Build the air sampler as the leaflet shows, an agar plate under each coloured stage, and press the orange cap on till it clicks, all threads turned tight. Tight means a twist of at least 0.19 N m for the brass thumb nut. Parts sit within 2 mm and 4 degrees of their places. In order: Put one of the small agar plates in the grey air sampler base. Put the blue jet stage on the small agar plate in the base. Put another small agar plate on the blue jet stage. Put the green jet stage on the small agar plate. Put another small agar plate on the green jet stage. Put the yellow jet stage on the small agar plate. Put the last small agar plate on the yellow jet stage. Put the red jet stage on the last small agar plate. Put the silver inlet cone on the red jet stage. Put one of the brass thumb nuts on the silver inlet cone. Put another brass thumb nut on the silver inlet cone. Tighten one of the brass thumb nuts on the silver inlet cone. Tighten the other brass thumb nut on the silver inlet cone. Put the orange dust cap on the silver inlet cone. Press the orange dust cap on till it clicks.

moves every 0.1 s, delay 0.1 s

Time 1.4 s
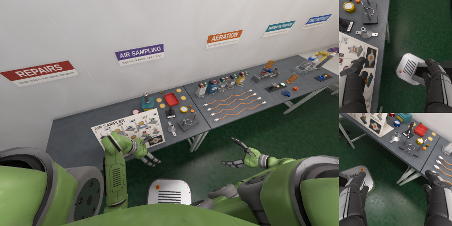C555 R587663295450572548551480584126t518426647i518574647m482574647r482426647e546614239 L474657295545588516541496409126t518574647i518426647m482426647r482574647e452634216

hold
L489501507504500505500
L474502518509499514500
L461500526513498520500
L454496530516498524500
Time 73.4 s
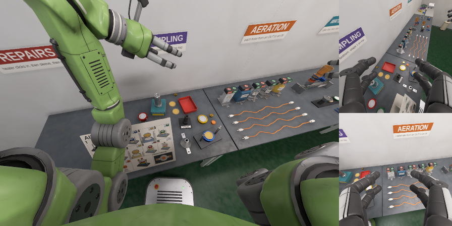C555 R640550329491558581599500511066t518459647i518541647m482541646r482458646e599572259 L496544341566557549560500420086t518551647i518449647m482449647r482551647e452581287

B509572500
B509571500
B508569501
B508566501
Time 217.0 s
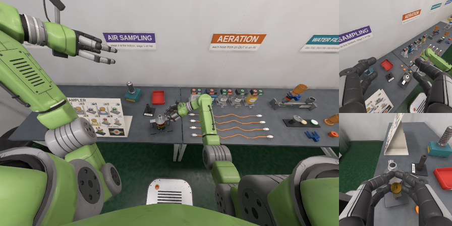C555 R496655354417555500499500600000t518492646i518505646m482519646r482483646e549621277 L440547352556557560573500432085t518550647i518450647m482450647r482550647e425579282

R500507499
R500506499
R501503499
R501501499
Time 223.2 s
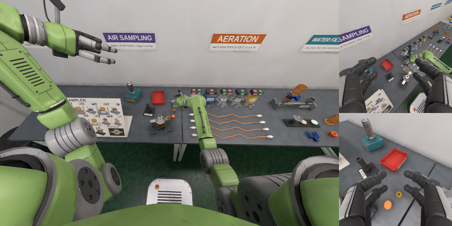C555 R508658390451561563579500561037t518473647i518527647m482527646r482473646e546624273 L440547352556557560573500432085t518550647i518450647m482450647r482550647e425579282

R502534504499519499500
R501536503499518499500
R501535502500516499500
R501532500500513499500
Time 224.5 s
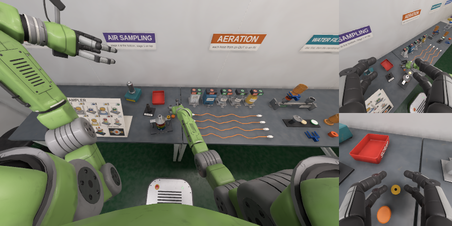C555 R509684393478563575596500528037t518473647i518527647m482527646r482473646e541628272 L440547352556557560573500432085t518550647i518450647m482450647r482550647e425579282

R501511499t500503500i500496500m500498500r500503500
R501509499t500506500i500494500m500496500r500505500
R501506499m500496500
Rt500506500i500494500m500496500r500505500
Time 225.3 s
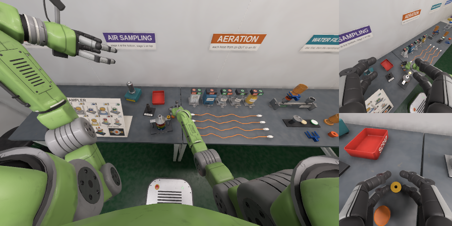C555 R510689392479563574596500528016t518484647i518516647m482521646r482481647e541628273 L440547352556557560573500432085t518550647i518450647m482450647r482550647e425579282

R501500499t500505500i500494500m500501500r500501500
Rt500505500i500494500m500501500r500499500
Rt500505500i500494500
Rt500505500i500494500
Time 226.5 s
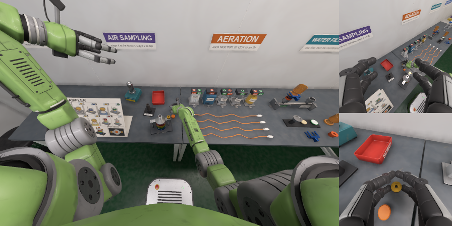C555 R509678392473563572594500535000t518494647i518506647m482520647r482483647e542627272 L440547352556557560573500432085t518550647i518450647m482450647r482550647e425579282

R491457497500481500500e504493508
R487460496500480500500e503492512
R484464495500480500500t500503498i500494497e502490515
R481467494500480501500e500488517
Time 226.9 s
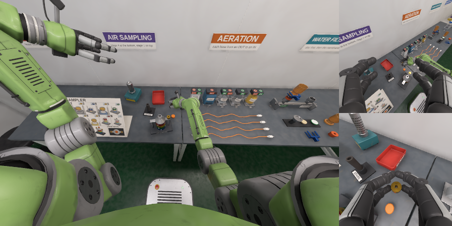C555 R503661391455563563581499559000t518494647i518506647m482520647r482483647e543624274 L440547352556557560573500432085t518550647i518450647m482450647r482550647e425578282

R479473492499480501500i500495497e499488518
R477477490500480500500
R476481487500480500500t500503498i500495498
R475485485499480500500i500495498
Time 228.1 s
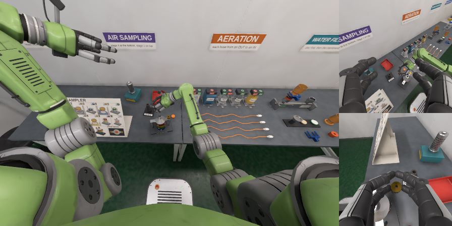C555 R472647365423564505506500600000t518493646i518506646m482520647r482483647e538614287 L440547351556557560573500432085t518550647i518450647m482450647r482550647e425578282

R488508462500484500500
R492511467499487501500
R495512477499492501500
R498513488500495500500
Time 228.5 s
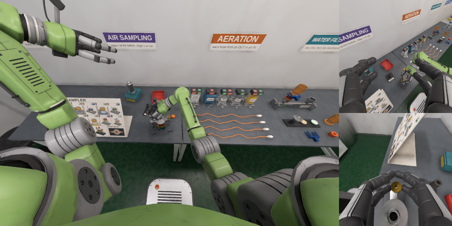C555 R467651350423563488485500599000t518493646i518506646m482520647r482483647e537615283 L440547351556557560573500432085t518550647i518450647m482450647r482550647e425578282

R500510495
hold
hold
hold
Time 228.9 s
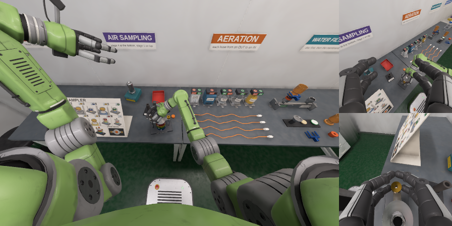C555 R467654348424563486482500598000t518493646i518506646m482520647r482483647e536617282 L440547352556557560573500432085t518550647i518450647m482450647r482550647e425578282

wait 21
Ri500497498
hold
Rt500502499
hold
hold
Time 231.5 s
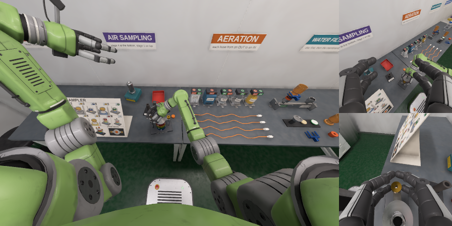C555 R467654348424563486482500598000t518493646i518506646m482520647r482483647e536617282 L440547352556557560573500432085t518550647i518450647m482450647r482550647e425578282

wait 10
Rt500502499
hold
Ri500496499
hold
hold
hold
hold
hold
hold
R501502499
R502506499
R502508500
R501507500
R501506499
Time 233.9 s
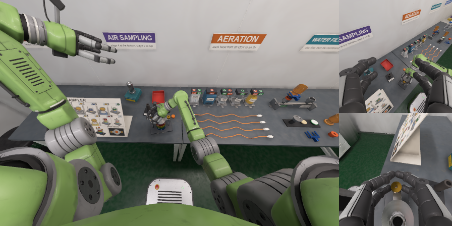C555 R467657348424563486482500598000t518493646i518506646m482520647r482483647e536617283 L440547352556557560573500432085t518550647i518450647m482450647r482550647e425578282

R501504498
hold
R501500499
hold
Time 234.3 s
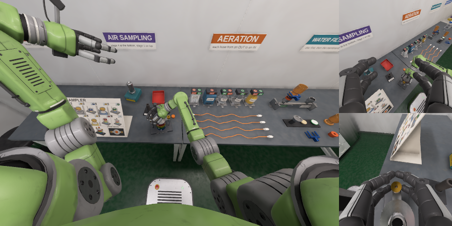C555 R467659349424563486482500598000t518493646i518506646m482520647r482483647e536618283 L440547351556557560573500432085t518550647i518450647m482450647r482550647e425578282

hold
hold
hold
hold
R502499499
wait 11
Rt500500499i500499499m500497498r500504498
R501500499500499500500t500491500i500509500m500501499r500498499
Rt500481501i500519501m500505500r500492500
Rt500480501i500522501m500507501r500491501
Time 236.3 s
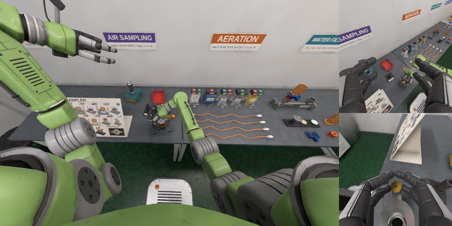C555 R467659349424563486481500598005t518489646i518509646m482521646r482482646e536618283 L440547352556557560573500432085t518550647i518450647m482450647r482550647e425578282

Ri500516501r500492501
Ri500508500r500496500
R501498499t500499500i500502500
R501492499
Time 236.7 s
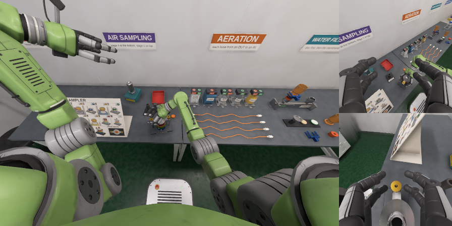C555 R467659349424563485481500598040t518472647i518528647m482527647r482474647e536617283 L440547352556557560573500432085t518550647i518450647m482450647r482550647e425578282

R501486499
R501483499t500501500
R501483499501500498500t500503500i500496500m500496500r500503500
R500486499502497492500t500505500i500494500m500494500r500505500
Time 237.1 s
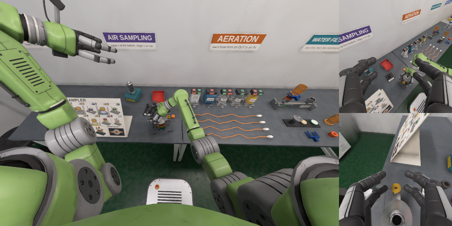C555 R467654349424564486482500598040t518472647i518528647m482527647r482473647e536616283 L440547352556557560573500432085t518550647i518450647m482450647r482550647e425578282

R499491499504494485500t500505500
R499492499506487478500t500501500i500498499m500498499r500501500
R498492499509480474500t500504499i500493498m500493498r500506499
R497490500513471473500t500502500i500498500m500499500r500501500
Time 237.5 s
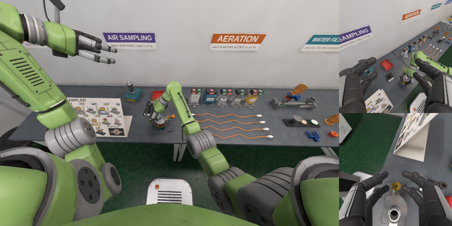C555 R467650349445581482468499595030t518477647i518523647m482521647r482477646e531610287 L440547352556557560573500432085t518550647i518450647m482450647r482550647e425578282

R498492499515463475500t500503499i500496499m500496499r500504499
R499492499517458480500t500503499i500496499m500496499r500505499
R500493498517455485500t500500501i500501500m500502500r500499500
R501493497515453490500t500499501m500503501r500498501
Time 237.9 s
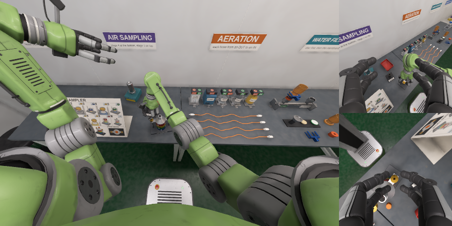C555 R467648349485598484422498562021t518481646i518518645m482517645r482482646e518598293 L441547351556557560573500432085t518550647i518450647m482450647r482550647e426578281

R502495497512451494500i500503501
R502498498509450498500
R503501499507450500500
R502502500504449501500
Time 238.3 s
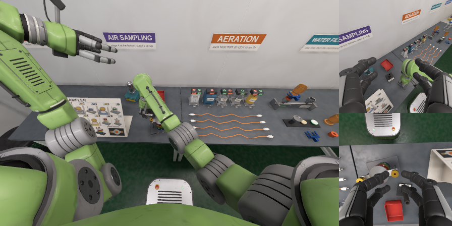C555 R468646349499600497400499494025t518479647i518520646m482520646r482480647e512601290 L441547352556557560573500432085t518550647i518450647m482450647r482550647e426578282

R502504499502449501500
R501503499501449501500
R501503498500449500500
R501502499500449500500
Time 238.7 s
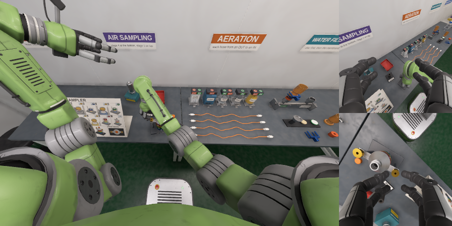C555 R468648349499600499432499427025t518479647i518520646m482520646r482480647e513606289 L441547352556557560573500432085t518550647i518450647m482450647r482550647e425578282

R501503499500449500500
R502503499500449500500
R502503499500449500500
R501503499500449501500
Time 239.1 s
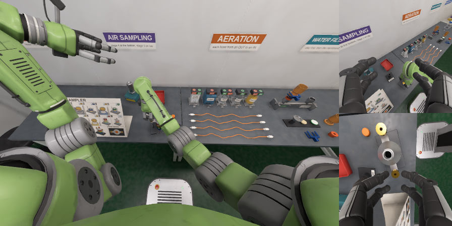C555 R468650349501600499501499400025t518479647i518520646m482520646r482480647e512608290 L441547351556557560573500432085t518550647i518450647m482450647r482550647e425578282

R501503498500449501500
R501503498501451500500
R501503498501455500500
R501503499500463500500
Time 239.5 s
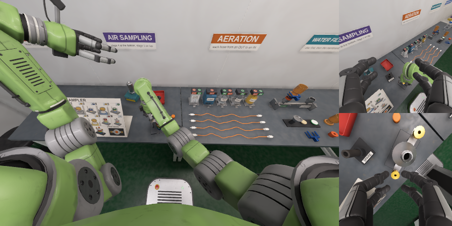C555 R468652349501600500568499427025t518479647i518520646m482520646r482480647e512611289 L441547351556557560573500432085t518550647i518450647m482450647r482550647e425578282

R502503499500471500500
R502504499500481500500
R501505499500490500500
R501504499500496500500
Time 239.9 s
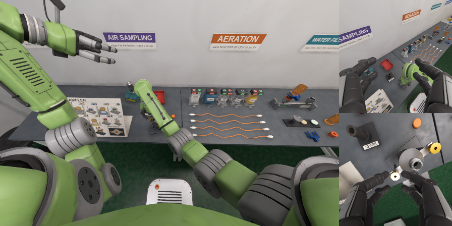C555 R469653349501600500590499457025t518479647i518520646m482520646r482480647e512613289 L441547351556557560573500432085t518550647i518450647m482450647r482550647e425578282

hold
Re500506501
hold
hold
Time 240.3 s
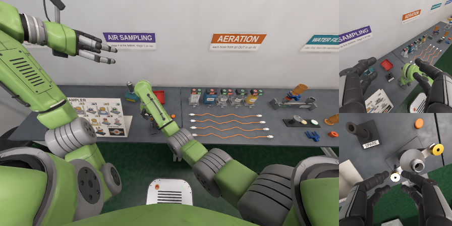C555 R468654349501600500591499459025t518479647i518520646m482520646r482480647e512613289 L441547351556557560573500432085t518550647i518450647m482450647r482550647e425578282

R501500498500498501500
R501501498500495501500t500503500i500498500m500497500r500503500
R501502498500493501500t500505500i500496500m500495500r500505500
R501503498501493501500t500505500r500505500
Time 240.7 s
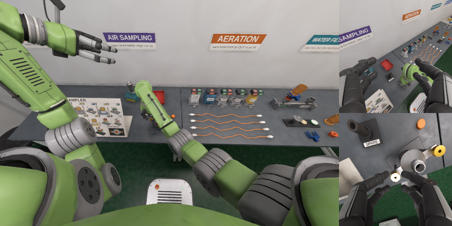C555 R468655349500600500593500463023t518480647i518520646m482519647r482481647e512614289 L441547351556557560573500432085t518550647i518450647m482450647r482550647e425578282

R502505498501494501500t500504500i500496500m500496500r500504500
R501507498500495500500t500504498i500495498m500494498r500506498
R501510499t500514494i500481492m500480491r500520491
R501511499t500504500i500497500m500496500r500504500
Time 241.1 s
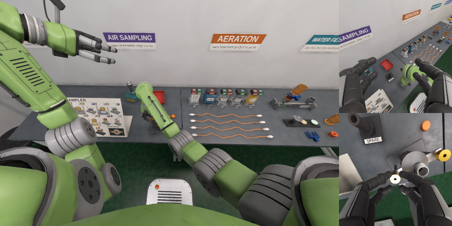C555 R468658349500600500596500471012t518486646i518514645m482513646r482487646e513615289 L441547351556557560573500432085t518550647i518450647m482450647r482550647e425578282

R501508499i500500502m500500502r500500502
Rt500498503i500503504m500502503r500498503
Rt500502501i500499502m500498501r500502501
R502499498500504501500t500504501i500497501m500496501r500504501
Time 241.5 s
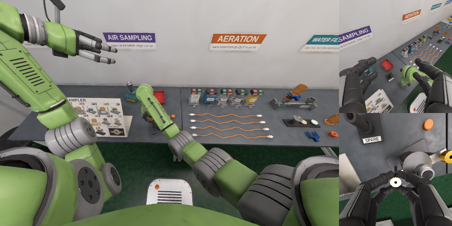C555 R468661349500600500596500471004t518490646i518511646m482509646r482491646e513616288 L441547351556557560573500432085t518550647i518450647m482450647r482550647e425578282

R502499499500524500500t500505500i500496500r500504500
R502499500500546500500i500495500m500496500r500504500
R502499500500556500500t500511495i500485493m500485493r500515493
R502499499500558500500t500521487i500470481m500469480r500530481
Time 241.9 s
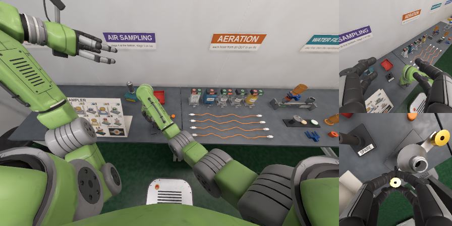C555 R469661349499600500574500432000t518494647i518507647m482507647r482494647e513616288 L441547351556557560573500432085t518550647i518450647m482450647r482550647e426578282

R502499498500558500500t500531479i500458467m500457466r500541467
R502499498501559500500t500530479r500541467
R502499499501558500500m500460468r500539469
R502499499500558500500i500460469
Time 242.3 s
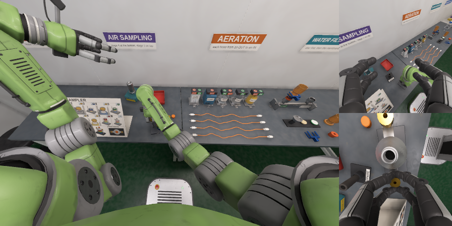C555 R469661349500600501497501400000t519496646i518505646m482504646r482498645e514615287 L441547352556557560573500432085t518550647i518450647m482450647r482550647e426578282

R502499498500558500500
R502499498500559500500
R502499498500559500500
R502499498500558500500
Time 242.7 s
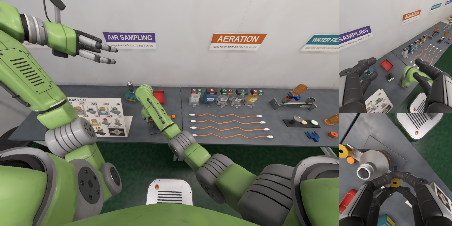C555 R469661349500600501422501438000t519496646i518505646m482505646r482497645e514613287 L441547351556557560573500432085t518550647i518450647m482450647r482550647e426578282

R502499497500558500500
R501499497500558500500
R501499498500558500500
R501499498500559500500
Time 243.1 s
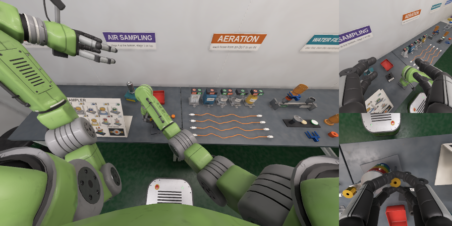C555 R468661348501600500402501519000t519496646i518505646m482506646r482497645e514610286 L441547351556557560573500432085t518550647i518450647m482450647r482550647e426578281

R501499497500558500500
R500499497500558501500
R500499498500558501500
R500499498500558500500
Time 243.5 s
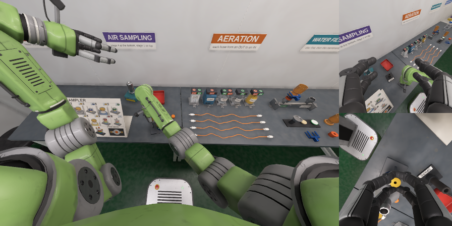C555 R468661349501600500451501587000t519496646i518505646m482506646r482497645e513607287 L441547351556557560573500432085t518550647i518450647m482450647r482550647e425578281

R500499498500558500500
R500499499500558500500
R500499499500558501500
R500499499501558501500
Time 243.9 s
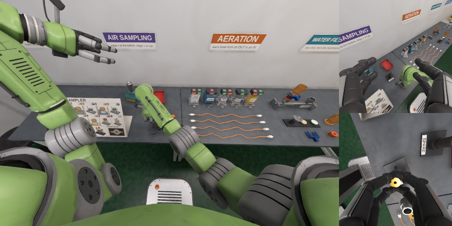C555 R468661349500600499534501594000t519496646i518505646m482506646r482497645e514603287 L441547351556557560573500432085t518550647i518450647m482450647r482550647e425578282

R500499498501558500500
R501499497500555500500t500528480r500539469
R501499498500535500500t500520487i500469479m500468478r500529479
R501499499500514500500t500503497i500491494m500490493r500508494
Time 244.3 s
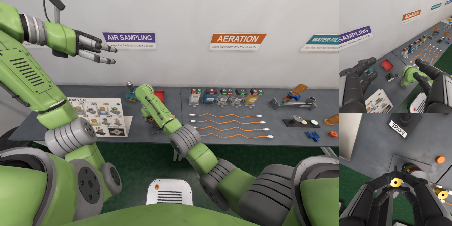C555 R468661349500600500591500541000t519497645i518504645m482506646r482497645e514599286 L441547352556557560573500432085t518550647i518450647m482450647r482550647e425578282

Rt499490502i500508501m500507500r500491501
Rt499490501i500510501m500508500r500489501e500527501
hold
Ri500506501m500505501
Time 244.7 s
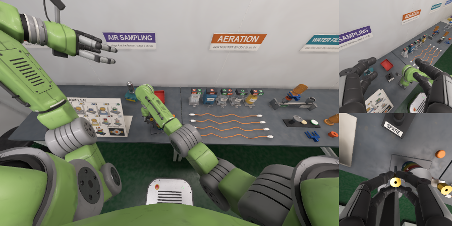C555 R468661349500600499593500536007t518488646i518511646m482511646r482489646e514598287 L441547351556557560573500432085t518550647i518450647m482450647r482550647e425578282

R501499499500496500500
R500499499500475500500
R499499499501454501500
R500499499501444501500
